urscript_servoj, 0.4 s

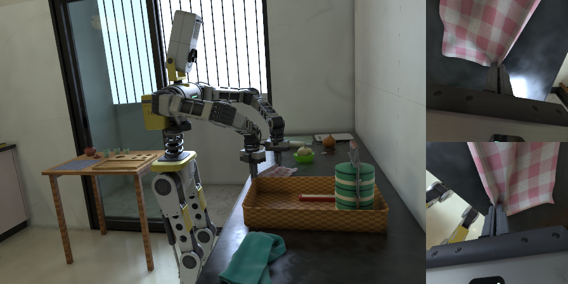R joints 82 25 -111 104 76 -68 24, 376 -72 19, 0 0 -100, 86 -52 0, 2. L joints 82 26 -109 84 84 -66 -44, 471 116 18, 0 0 -100, -97 25 0, 3. Torso joints 485. Base. Camera 605 -1472 495, -27 94 -21, 96 26 -9
servoj([1.4239, 0.4414, -1.9455, 1.8099, 1.3196, -1.1828, 0.4141]) # right
rq_move(250) # right
servoj([1.4259, 0.4515, -1.9060, 1.4624, 1.4719, -1.1600, -0.7677]) # left
rq_move(249) # left
set_torso([0.485])
set_base([0.000, 0.000, 0.0000])

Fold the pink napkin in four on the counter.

servoj([1.4742, 0.4699, -1.9148, 1.8467, 1.3762, -1.2202, 0.3309]) # right
rq_move(255) # right
servoj([1.4708, 0.4743, -1.8839, 1.5055, 1.4983, -1.2048, -0.9275]) # left
rq_move(255) # left
